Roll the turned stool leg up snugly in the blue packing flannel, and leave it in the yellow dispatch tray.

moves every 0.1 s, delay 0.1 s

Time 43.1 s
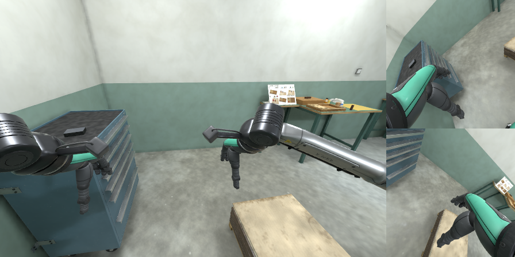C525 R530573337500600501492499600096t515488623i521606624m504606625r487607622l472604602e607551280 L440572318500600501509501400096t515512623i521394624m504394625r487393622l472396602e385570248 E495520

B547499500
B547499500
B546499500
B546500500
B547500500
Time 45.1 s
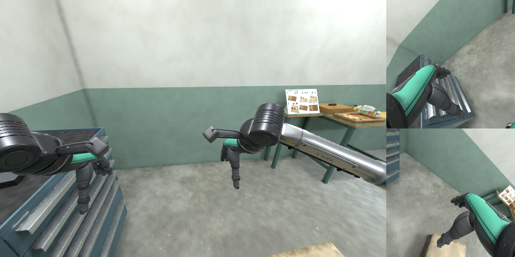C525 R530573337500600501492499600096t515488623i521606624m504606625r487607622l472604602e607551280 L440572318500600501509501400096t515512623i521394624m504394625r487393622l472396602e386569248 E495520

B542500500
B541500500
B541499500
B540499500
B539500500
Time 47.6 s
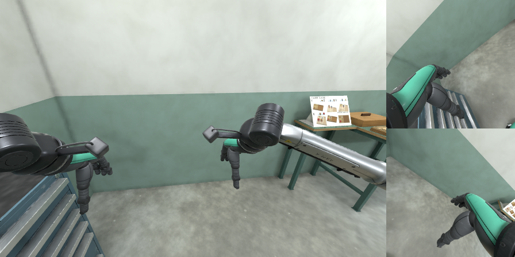C525 R530573337500600501492499600096t515488623i521606624m504606625r487607622l472604602e607551280 L440572318500600501509501400096t515512623i521394624m504394625r487393622l472396602e386569248 E495520

B520500500
B518500500
B517500500
B516499500
B515500500
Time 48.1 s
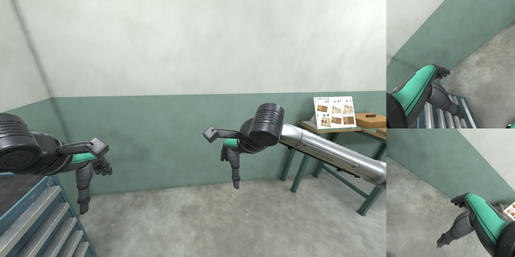C525 R530573337500600501492499600096t515488623i521606624m504606625r487607622l472604602e607551280 L440572318500600501509501400096t515512623i521394624m504394625r487393622l472396602e386569248 E495520

B514500500
B513500500
B511500500
B510500500
B509499500
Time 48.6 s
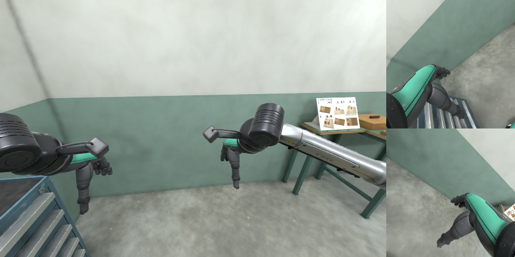C525 R530573337500600500492500600096t515488623i521606624m504606625r487607622l472604602e607551280 L440572318500600501509501400096t515512623i521394624m504394625r487393622l472396602e386569248 E495520

B508500500
B506500500
B505500500
B504500500
hold
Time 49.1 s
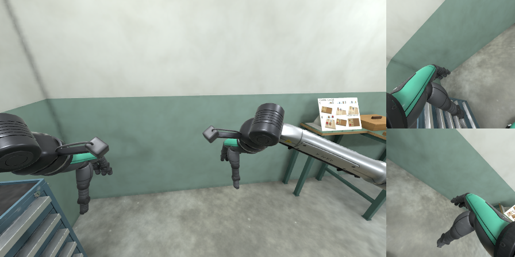C525 R530573337500600501492500600096t515488623i521606624m504606625r487607622l472604602e607551280 L440572318500600501509501400096t515512623i521394624m504394625r487393622l472396602e386569248 E495520

B501500500
B501500499
B502500497
B504500495
B507500492
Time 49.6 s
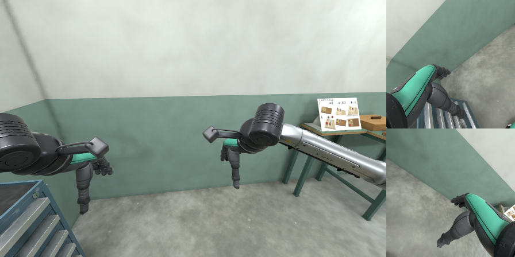C524 R530573337500600501492499600096t515488623i521606624m504606625r487607622l472604602e607551280 L440572318500600501509501400096t515512623i521394624m504394625r487393622l472396602e386570249 E495520

B509501489
B511501487
B513501485
B515501482
B517501479
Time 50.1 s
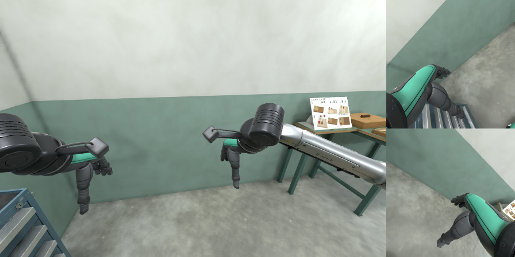C524 R530573337500600501492499600096t515488623i521606624m504606625r487607622l472604602e607551280 L440572318500600501509501400096t515512623i521394624m504394625r487393622l472396602e386570248 E495520

B519501476
B522501474
B524501471
B525501469
B526501467
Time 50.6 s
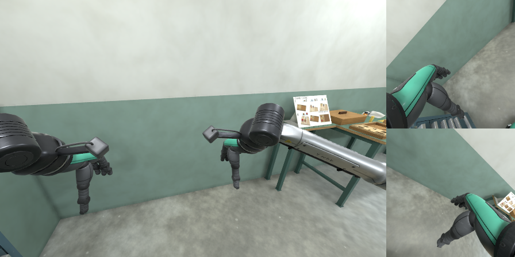C524 R530573337500600501492499600096t515488623i521606624m504606625r487607622l472604602e607551280 L440572318500600501509501400096t515512623i521394624m504394625r487393622l472396602e386570249 E495520

B529501465
B531501463
B532501461
B533501459
B535501457
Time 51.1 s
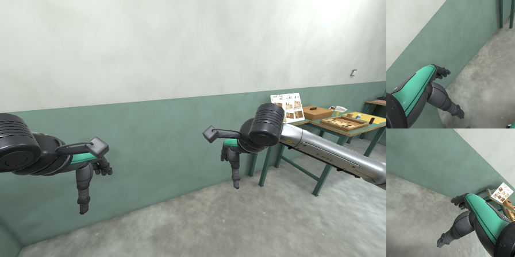C525 R530573337500600501492499600096t515488623i521606624m504606625r487607622l472604602e607551280 L440572318500600501509501400096t515512623i521394624m504394625r487393622l472396602e386570248 E495520

B537501456
B538502454
B539502452
B540501451
B541501450
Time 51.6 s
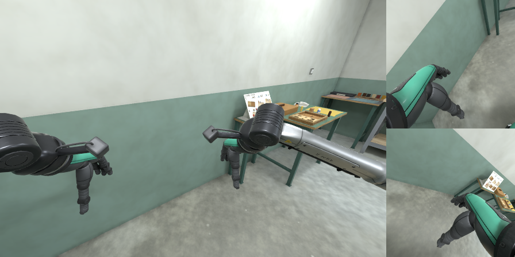C525 R530573337500600501492499600096t515488623i521606624m504606625r487607622l472604602e607551280 L440572318500600501509501400096t515512623i521394624m504394625r487393622l472396602e386569248 E495520

B542501449
B543501448
B543501447
B544501446
B545501445
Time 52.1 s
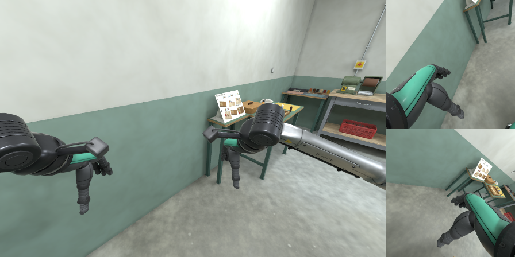C525 R530573337500600501492499600096t515488623i521606624m504606625r487607622l472604602e607551280 L440572318500600501509501400096t515512623i521394624m504394625r487393622l472396602e386569248 E495520

B545501445
B545501445
B546501444
B546501444
B546501444
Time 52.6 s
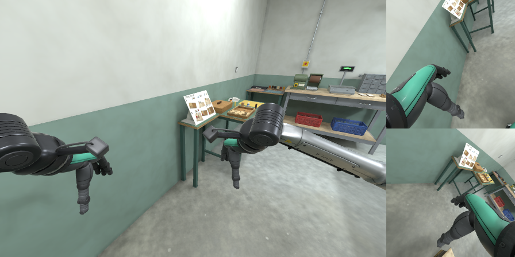C525 R530573337500600501492499600096t515488623i521606624m504606625r487607622l472604602e607551280 L440572318500600501509501400096t515512623i521394624m504394625r487393622l472396602e386570248 E495520

B545501444
B545501445
B545501445
B545501445
B544501446
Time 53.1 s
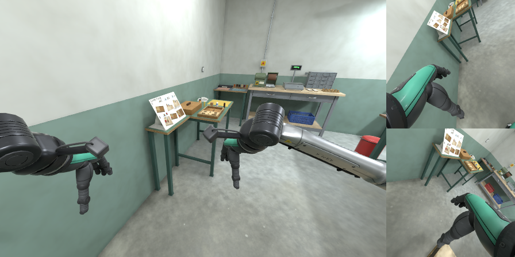C524 R530573337500600501492499600096t515488623i521606624m504606625r487607622l472604602e607551280 L440572318500600501509501400096t515512623i521394624m504394625r487393622l472396602e386570248 E495520

B543501447
B543501448
B542501449
B541501450
B539501452
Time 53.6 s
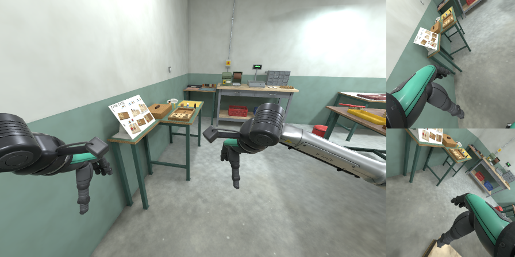C525 R530573337500600501492499600096t515488623i521606624m504606625r487607622l472604602e607551280 L440572318500600501509501400096t515512623i521394624m504394625r487393622l472396602e386570248 E495520

B538502453
B537502454
B537501456
B535501458
B533501459
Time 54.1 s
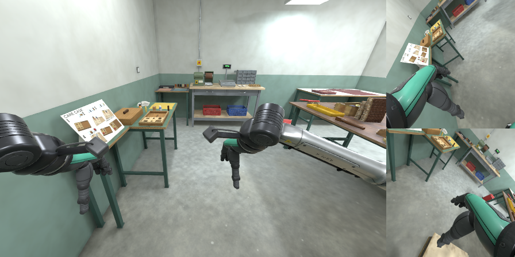C524 R530573337500600501492499600096t515488623i521606624m504606625r487607622l472604602e607551280 L440572318500600501509501400096t515512623i521394624m504394625r487393622l472396602e386570249 E495520

B532501461
B530501464
B528501466
B526501468
B525502470
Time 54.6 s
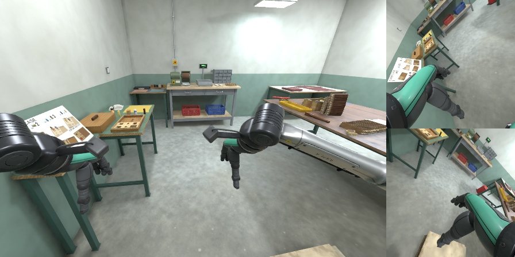C525 R530573337500600501492499600096t515488623i521606624m504606625r487607622l472604602e607551280 L440572318500600501509501400096t515512623i521394624m504394625r487393622l472396602e386569248 E495520

B523501472
B521501474
B518501477
B517501480
B515501482
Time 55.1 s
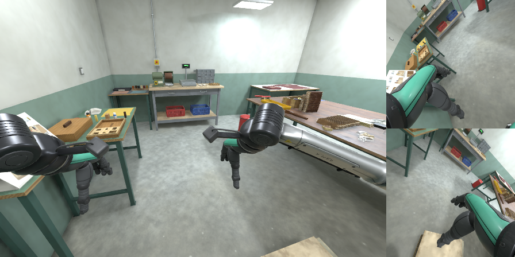C525 R530573337500600500492500600096t515488623i521606624m504606625r487607622l472604602e607551280 L440572318500600501509501400096t515512623i521394624m504394625r487393622l472396602e385569248 E495520

B512501484
B510500487
B509500490
B506501493
B503501496
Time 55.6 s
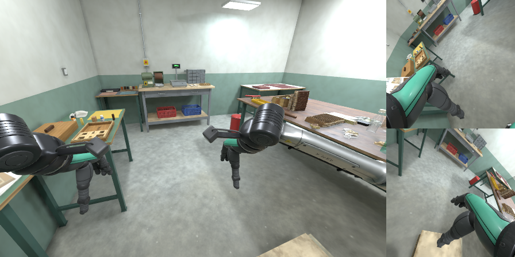C525 R530573337500600501492499600096t515488623i521606624m504606625r487607622l472604602e607551280 L440572318500600501509501400096t515512623i521394624m504394625r487393622l472396602e386569248 E495520

hold
hold
hold
hold
hold
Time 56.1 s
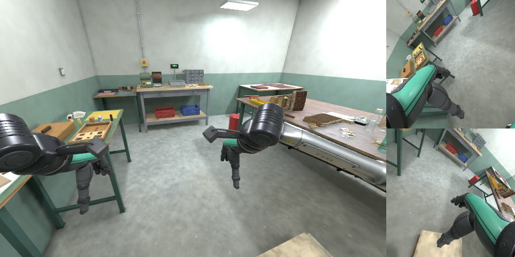C524 R530573337500600501492499600096t515488623i521606624m504606625r487607622l472604602e607551280 L440572318500600501509501400096t515512623i521394624m504394625r487393622l472396602e386570249 E495520

hold
hold
hold
Lr500501500
Li501500500m501500500r500518501l500505503
Li502500500r501547490l503533506
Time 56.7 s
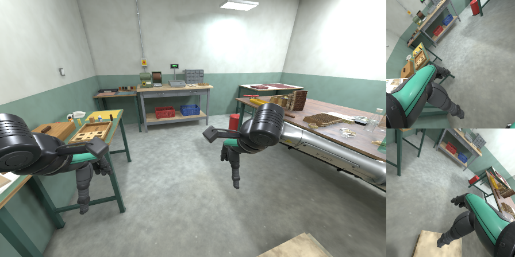C525 R530573337500600501492499600096t515488623i521606624m504606625r487607622l472604602e607551280 L440572318500600501509501400096t515512623i521394624m504394625r487395622l472396602e385570248 E495520

Li502500500m502500500r502561461l507560489
Lr502542450l507555459
Lr501515460l502526455
Lr501502482l501504472
Ll500499491
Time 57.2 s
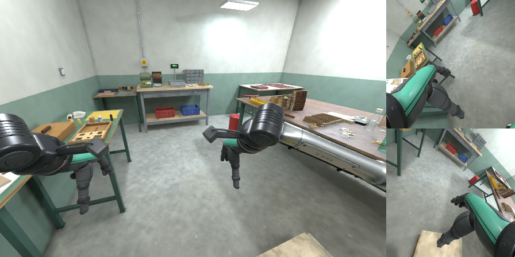C525 R530573337500600501492499600096t515488623i521606624m504606625r487607622l472604602e607551280 L440572318500600501509501400096t515512623i523394624m506394625r490460570l478462565e386569248 E495520

Lr500500498l501500497
B501501499
B504502498
Ll500500499 B507503498
B509503497
